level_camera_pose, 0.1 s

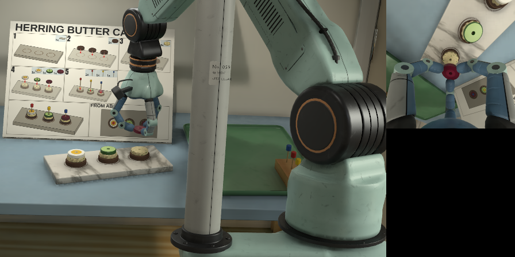R -86 525 1390, 0 100 0, -48 0 88, 28, tips 0 -23 132, 19 10 131, -20 10 132. Base. Camera 604, 2 34 94, 100 -7 0
R478631597500600500452500588028t500500500i500500500m500500500 B500500500

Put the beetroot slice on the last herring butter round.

R479632598500600500452500588013t500502499i498498499m503498498
